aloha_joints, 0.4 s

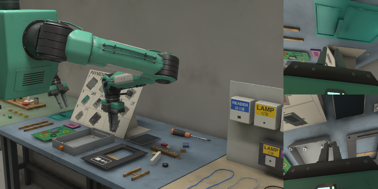R joints 73 28 -104 107 -112 75 -94, 475 -71 80, 0 0 -100, -3 -100 0, 13. L joints 18 52 -21 87 83 -82 96, 546 414 74, 4 -49 -87, 100 -1 6, 23. Torso joints 784. Base. Camera -654 -1344 638, 70 68 -23, 70 -72 0
[0.321, 0.912, -0.366, 1.510, 1.449, -1.434, 1.677, 0.21, 1.279, 0.492, -1.811, 1.876, -1.950, 1.303, -1.642, 0.12, 0.784, 0.000, 0.000, 0.000]

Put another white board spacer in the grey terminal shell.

[0.651, 0.692, -0.439, 1.035, 1.372, -1.469, 1.635, 0.21, 1.219, 0.384, -1.839, 1.833, -2.019, 1.291, -1.579, 0.00, 0.784, 0.000, 0.000, 0.000]
